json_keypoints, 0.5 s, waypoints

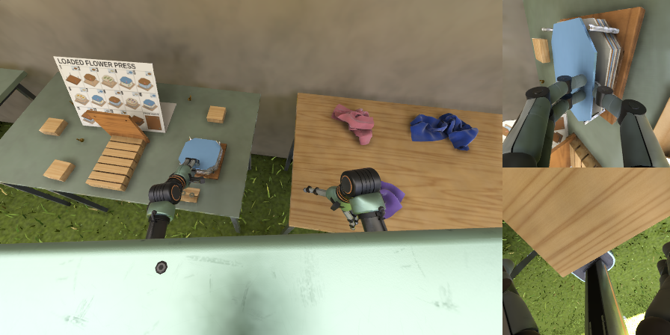R 299 -285 95, 0 -1 -100, -67 -74 0, 126, tips 0 -98 130, 12 96 133, -12 96 132. L 495 217 69, 74 -14 -66, -64 14 -75, 1, tips 0 11 147, 12 -7 145, -12 -7 146. Base. Camera 113 -3 803, 45 -1 -89, -3 -100 0
{"right": {"points": [299.4, -283.8, 215.0, 348.2, -230.2, 94.7, 250.7, -339.0, 95.4], "thumb": [0.0, -97.5, 129.7], "index": [11.5, 96.0, 132.5], "middle": [-11.5, 96.1, 132.5]}, "left": {"points": [405.9, 233.4, 148.3, 487.8, 218.1, 61.3, 501.5, 215.2, 77.3], "thumb": [0.0, 10.9, 147.0], "index": [11.5, -7.5, 145.2], "middle": [-11.5, -7.4, 146.0]}, "base": [0.0, 0.0, 0.000]}

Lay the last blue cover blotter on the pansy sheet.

{"right": {"points": [300.1, -283.2, 214.9, 349.0, -229.9, 94.5, 251.5, -338.7, 95.4], "index": [11.5, 97.1, 131.7], "middle": [-11.5, 97.2, 131.7]}, "left": {"points": [403.2, 234.6, 149.5, 480.3, 220.1, 57.4, 500.9, 215.8, 80.7], "thumb": [0.0, 16.2, 146.5], "index": [11.5, -13.3, 145.1], "middle": [-11.5, -13.2, 145.9]}, "base": [0.1, 0.3, 0.000]}
